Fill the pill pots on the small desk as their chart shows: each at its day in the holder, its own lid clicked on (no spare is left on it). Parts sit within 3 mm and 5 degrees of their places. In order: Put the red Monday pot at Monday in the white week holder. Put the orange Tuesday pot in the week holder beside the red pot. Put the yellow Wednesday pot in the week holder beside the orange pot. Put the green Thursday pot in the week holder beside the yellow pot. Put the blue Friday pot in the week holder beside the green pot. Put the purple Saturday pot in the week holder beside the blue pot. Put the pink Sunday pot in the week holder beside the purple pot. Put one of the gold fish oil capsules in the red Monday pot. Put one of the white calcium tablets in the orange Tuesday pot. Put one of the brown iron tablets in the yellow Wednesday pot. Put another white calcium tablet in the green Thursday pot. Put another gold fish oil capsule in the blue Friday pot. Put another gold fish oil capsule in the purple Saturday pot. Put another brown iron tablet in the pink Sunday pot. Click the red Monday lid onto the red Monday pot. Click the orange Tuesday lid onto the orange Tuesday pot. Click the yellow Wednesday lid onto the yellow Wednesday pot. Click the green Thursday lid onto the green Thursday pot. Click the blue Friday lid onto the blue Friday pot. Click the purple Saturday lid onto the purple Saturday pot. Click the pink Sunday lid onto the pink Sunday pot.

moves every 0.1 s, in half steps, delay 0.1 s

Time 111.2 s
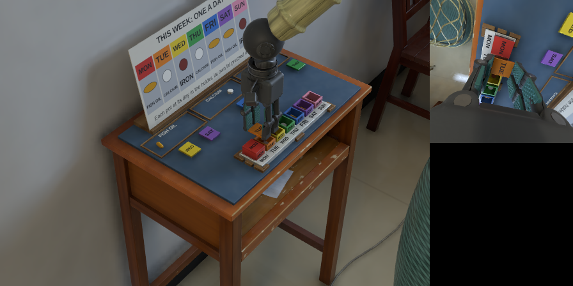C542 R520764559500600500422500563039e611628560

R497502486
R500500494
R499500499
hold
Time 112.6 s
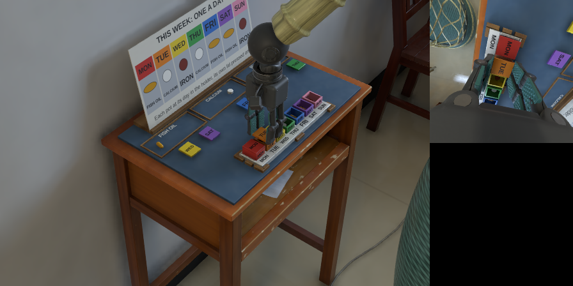C542 R524767561500600500423500563039e613628562

R501514501
R500514500
R500516500
R500520500
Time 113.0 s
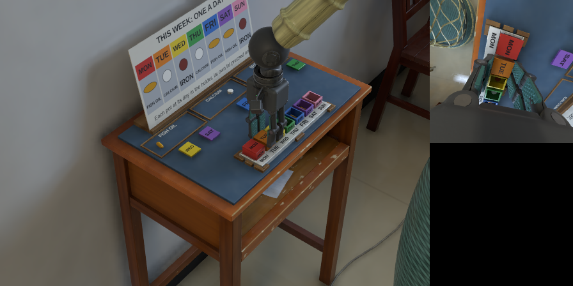C542 R524769562500600500423500563039e611629562

R500522500
hold
R500510500
R500500500
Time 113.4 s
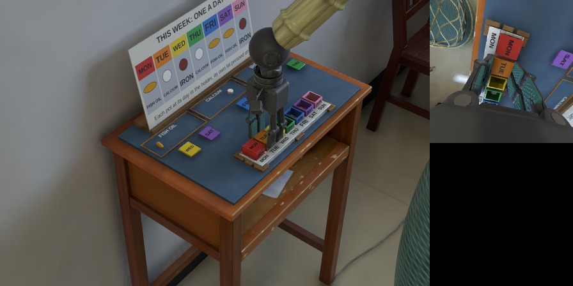C542 R524769562500600500423500563039e611629562

R500498500
hold
hold
R500500500500500500510
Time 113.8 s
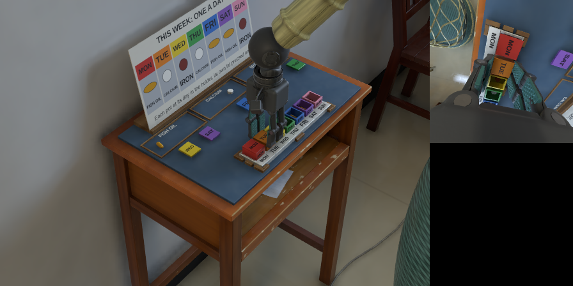C542 R524769562500600500423500563039e611629562

hold
hold
hold
R500494500
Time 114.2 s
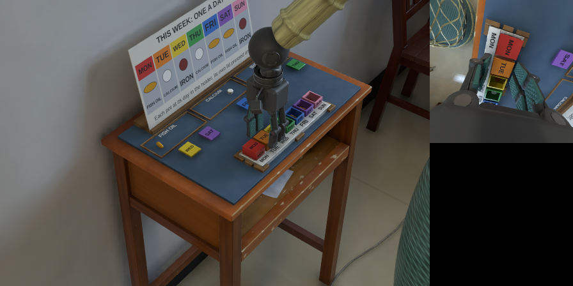C542 R524769562500600500423500563049e611629562

R500484500
R494478500
R480482497
R459490496
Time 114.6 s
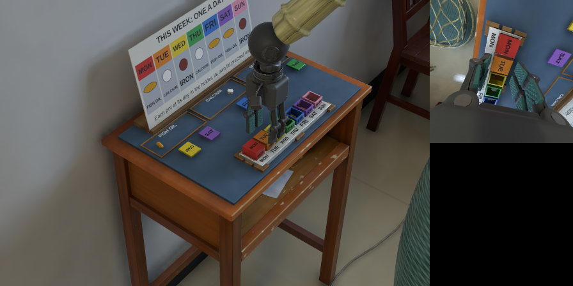C542 R523766562500600500423500563049e613628562

R431496493
R411496493
R405498493
R405500493
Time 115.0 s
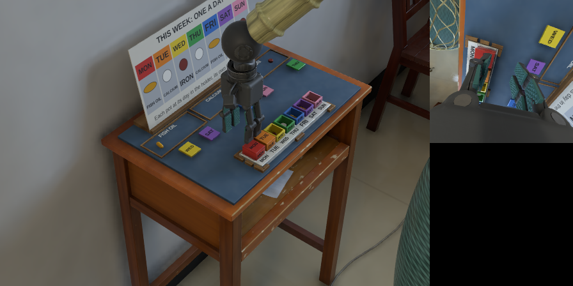C542 R505764560501600500423501563049e600633561

R405502491
R409504492
R421512495
R439518496
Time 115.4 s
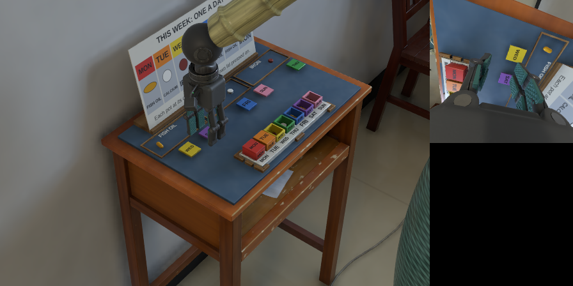C542 R486766559501600500423501563049e586641559

R465516496
R484510499
hold
hold
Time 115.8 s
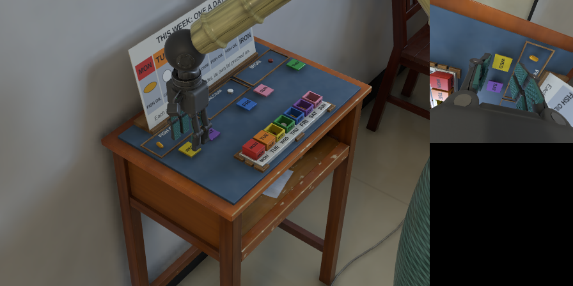C542 R480768558501600500423501563049e581644559

hold
hold
hold
R500522500501498501500
R499542499
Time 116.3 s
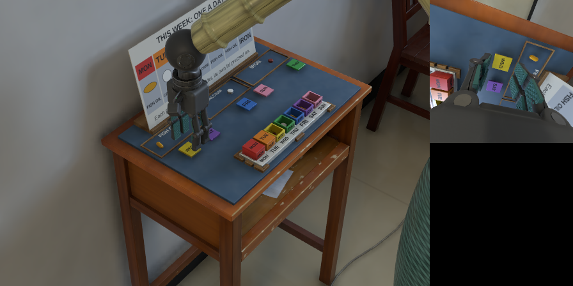C542 R481770559500600500422500563049e581645559

R499538499
R500518500
R503504500500500500500
hold
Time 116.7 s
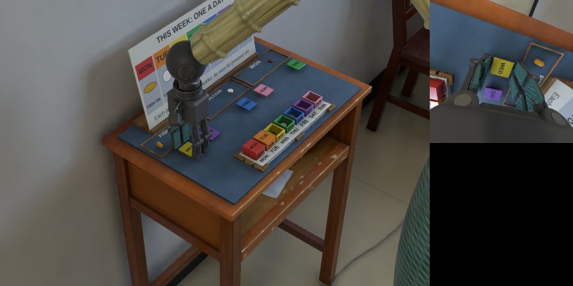C542 R481775558500600500422500563049e578647559

R500500500500500500482
hold
hold
hold
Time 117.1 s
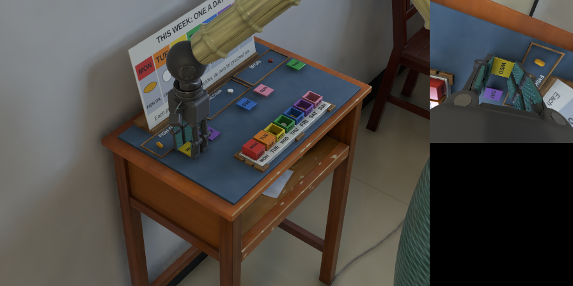C542 R481775558500600500422500563039e579647559

hold
hold
R499480499500500500490
R501462499
R513456501
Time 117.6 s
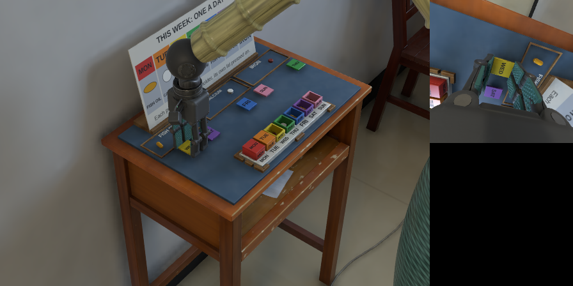C542 R481771558500600500422500563039e580645559

R527462504
R551470505
R575476507
R586484509
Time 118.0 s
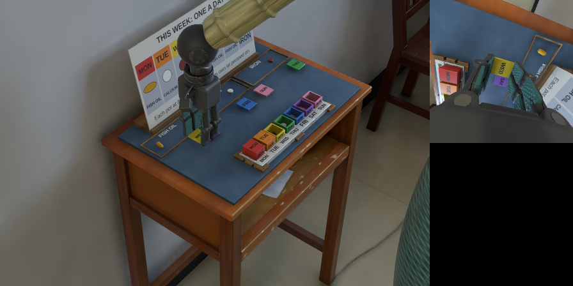C542 R491764560499600500422499563039e591638560

R589494512
R589500512
R589500509
R582500508
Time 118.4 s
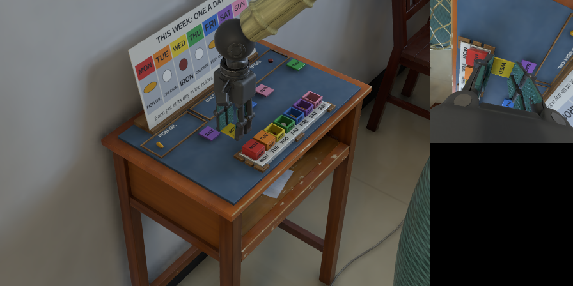C542 R510764562499600500422499563039e605631561

R574500508
R558504507
R542506505
R525506503
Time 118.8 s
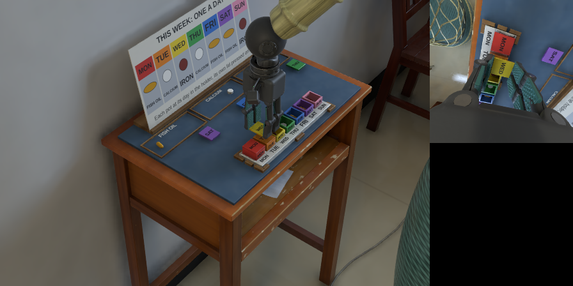C542 R524764564499600500422499563039e615627562

R513502501
R506500500
hold
R500500500
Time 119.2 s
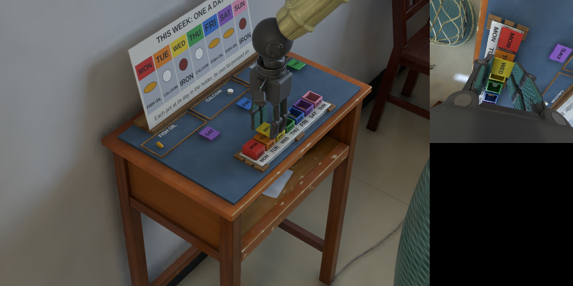C542 R526765564500600500422500563039e616627562

hold
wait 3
R509502511
R517506523
R520508525
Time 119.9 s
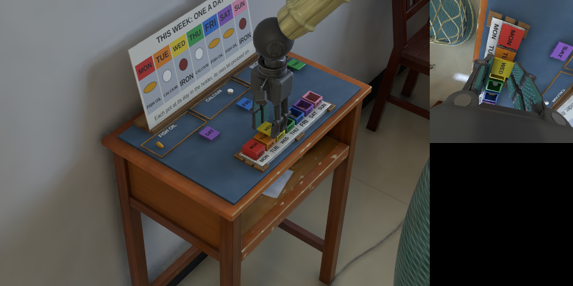C542 R527765566500600500422500563039e617627564

R519508521
R511510511
R504512504
R500514500
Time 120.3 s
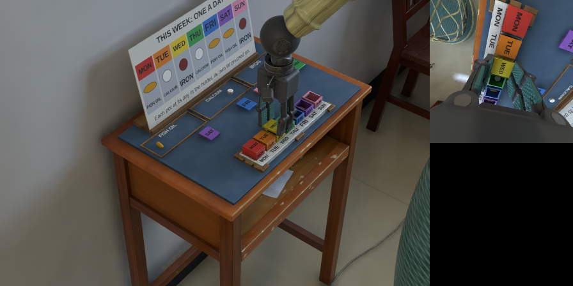C542 R530768569500600500422500563039e618628566

R500514500
R500516500
R500522500
R500524500
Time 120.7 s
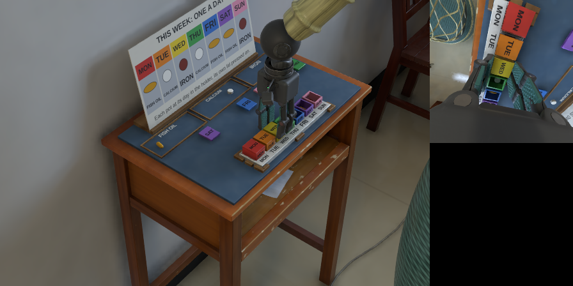C542 R530769569500600500422499563039e617628566

R500522500
R500512500
R500502500
R500500500
hold
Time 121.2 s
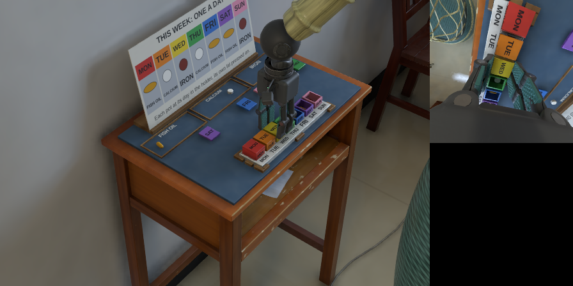C542 R530769569500600500422500563039e617628566

hold
R500500500500500500510
hold
hold
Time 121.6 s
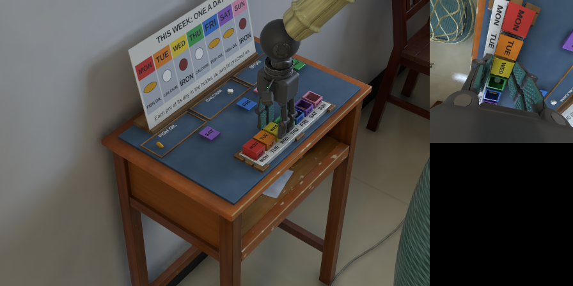C542 R530769569500600500422500563049e617628566

hold
R500494500
R500484500
R501478507
R504482521
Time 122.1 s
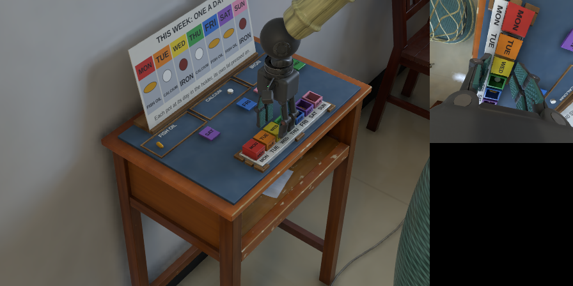C542 R530767570500600500422500563049e619627566

R512490545
R519494572
R523496588
R525498592
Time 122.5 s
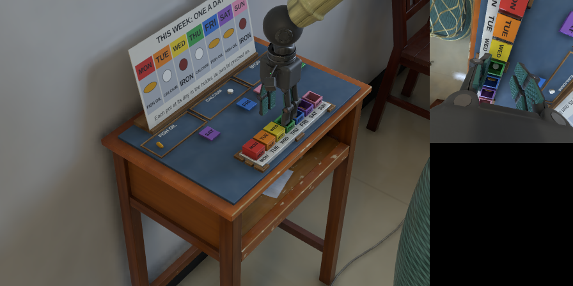C542 R533765581500600500422500563049e626629573

R525500592
R525500592e534522551
R523500593e533524549
R523500593e529524542
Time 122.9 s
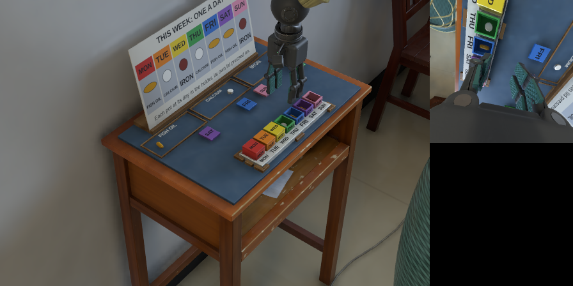C542 R538764602500600500422500563049e633634584

R522500592e526522537
R523500590
R525500592
R525500592
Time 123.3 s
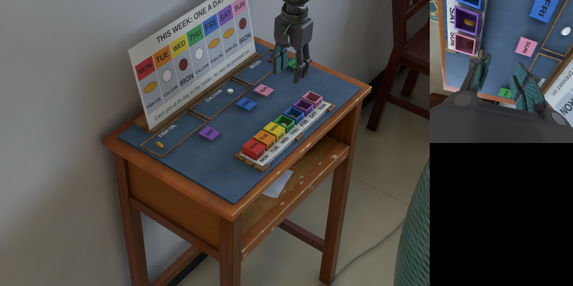C542 R544765622500600500422500563049e639640593

R522504586
R517514573
R512518554
R507514530
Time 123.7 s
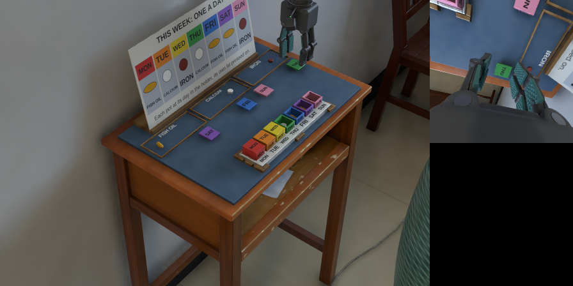C542 R548767640500600500422500563049e642645600

R503508511
R500502503
hold
hold
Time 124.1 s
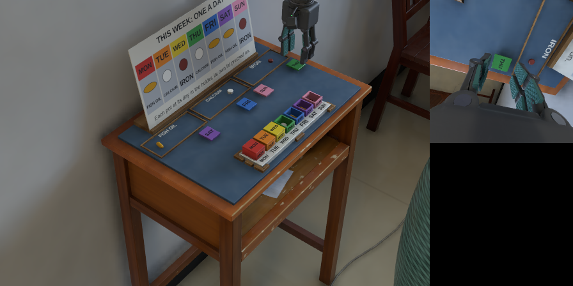C542 R549768643500600500422500563049e642646601

hold
hold
hold
R501522499
R501540499
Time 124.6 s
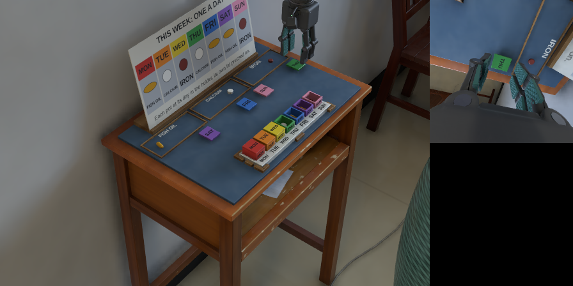C542 R549770642500600501422499563049e641646601

R500536500
R500518500
hold
hold
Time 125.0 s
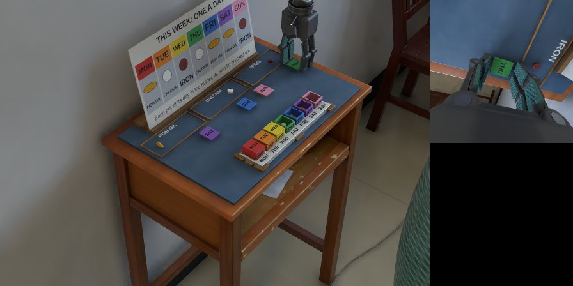C542 R549775642500600501422500563049e639648602

R500500500500500500482
hold
hold
hold
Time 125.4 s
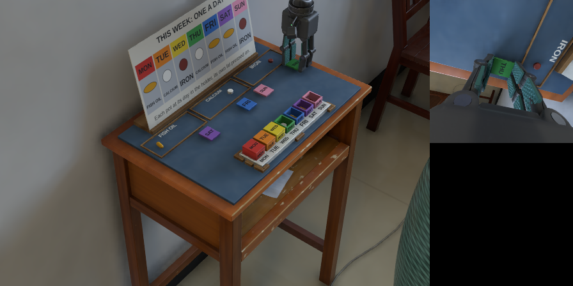C542 R549775643500600500422500563039e639648602

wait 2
R499480499
R499462496
R497454483
R493460468
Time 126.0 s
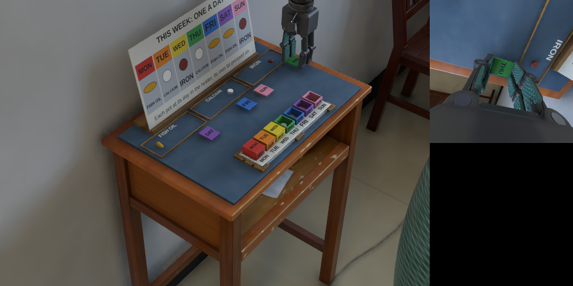C542 R549770642500600501422499563039e642645600

R484468442
R478476417
R477486404
R477496401e481476468
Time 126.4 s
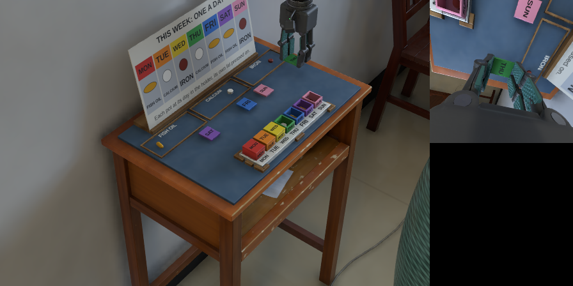C542 R545764628500600501422499563039e639638591

R475500403e479480468
R477500404
R475498403
R475498403
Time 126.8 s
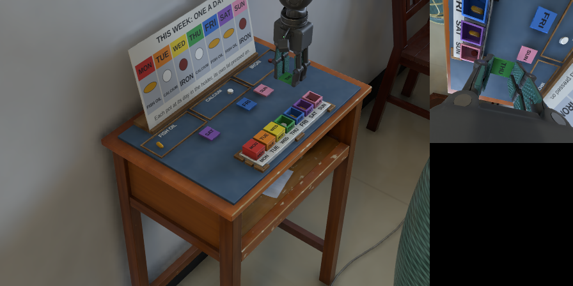C542 R540764607500600501422499563039e634633583

R477500404
R477500404
R480500410
R480500418
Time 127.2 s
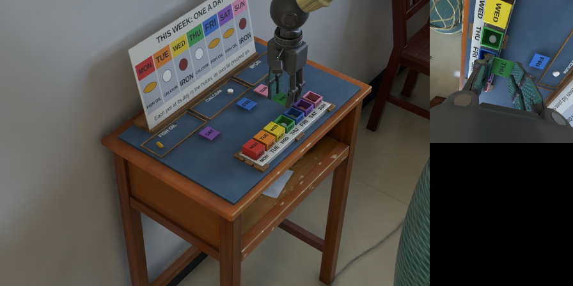C542 R535764586500600501422499563039e627629572

R484504436
R487506453
R491506472
R497504486
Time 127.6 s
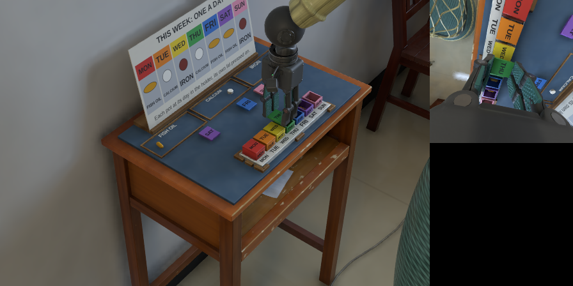C542 R532764573500600501422500563039e622627567

R500502494
R499500499
hold
hold
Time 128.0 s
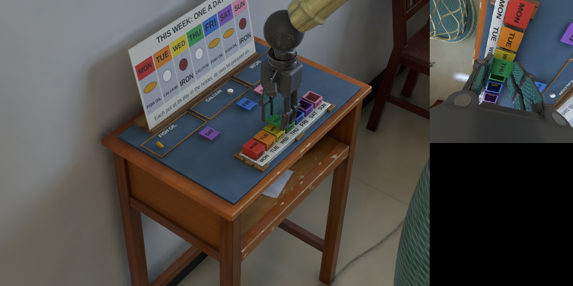C542 R532765572500600500422500563039e622627567

hold
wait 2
R510500510
R520502523
R523506525
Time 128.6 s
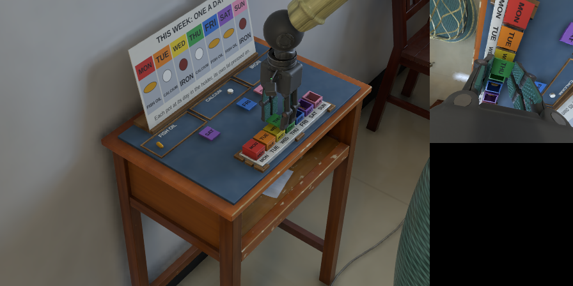C542 R533765573500600500422500563039e624627569

R519510521
R510512513
R504512504
R501512501
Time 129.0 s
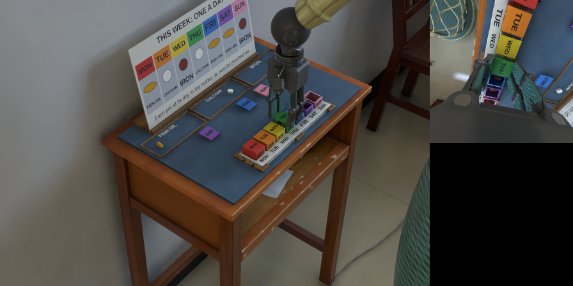C542 R536767577500600500422500563039e625628570

R500514500500502500500
R499518499
R500520500
R500522500
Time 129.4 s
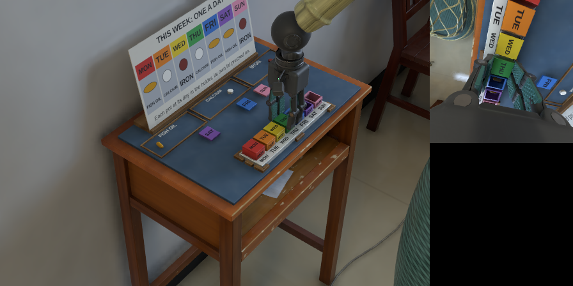C542 R536769577500600500423500563039e623629571

hold
R500510500
R500502500
R500500500
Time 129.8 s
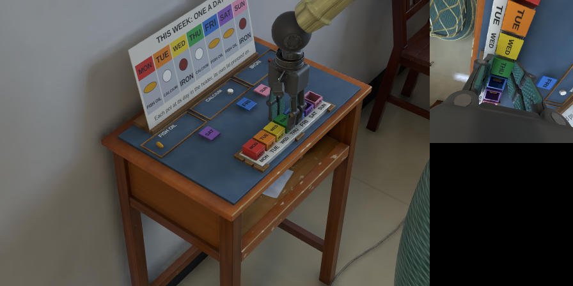C542 R536769577500600500423500563039e624629571

hold
hold
R500500500500500500510
hold
hold
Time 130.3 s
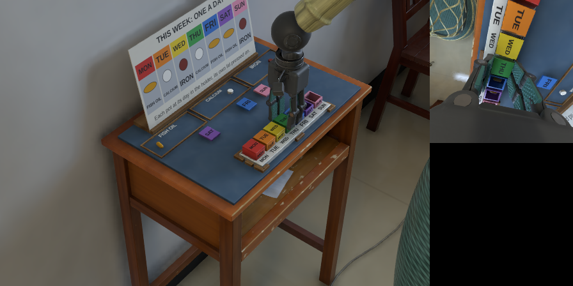C542 R536769577500600500423500563043e624629571

hold
R499492499
R499482499
R494478506
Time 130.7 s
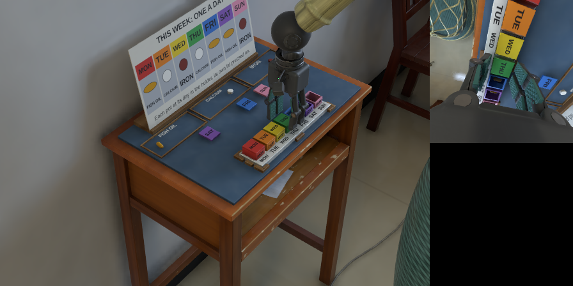C542 R536768577500600500423500563049e625628570

R485484516
R469492534
R451494553
R441496563
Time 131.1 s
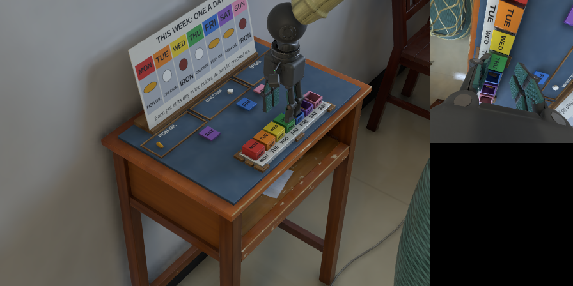C542 R533765581500600500423500563049e624629572

R438500565
R441506563
R449514554
R463518540
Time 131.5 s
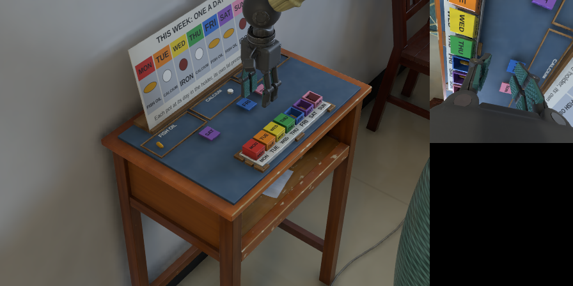C542 R520765595500600499423500563049e616636580

R479514521
R492508509
hold
hold
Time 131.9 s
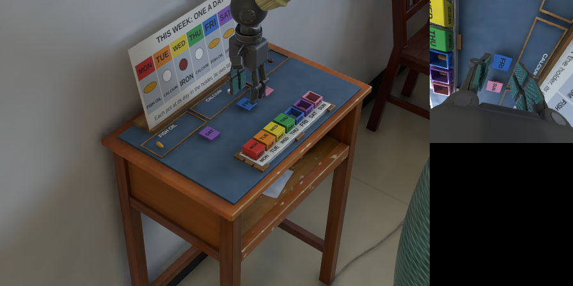C542 R515768601500600500423500563049e611640583

R499500499
hold
hold
hold
R500522497
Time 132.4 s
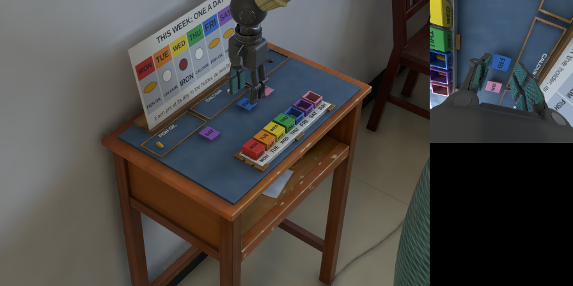C542 R514768601500600500423500563049e611640583

R500540497500498500500
R499538499
R500520500
hold
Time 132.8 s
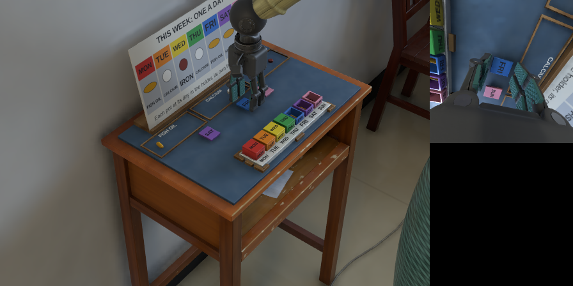C542 R514775601500600500422500563049e608643584

hold
R499500499500500500482
hold
hold
